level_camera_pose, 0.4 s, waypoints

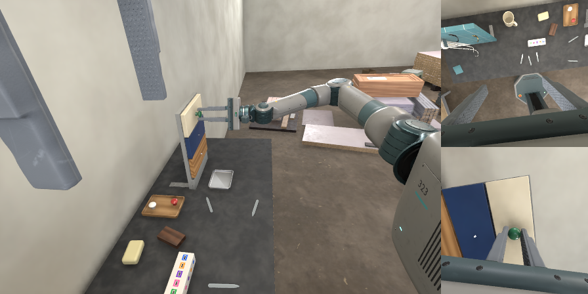R -113 381 918, -99 0 17, 5 -96 28, 29. L -87 67 172, 0 100 0, 16 0 99, 128. Base. Camera 691, -4 51 86, 100 8 0
R472595479401500517505404528029 L478517293500600500516500599128 B500500500

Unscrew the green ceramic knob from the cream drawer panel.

R472595479401500517511423563044 L479517293500600500516500599128
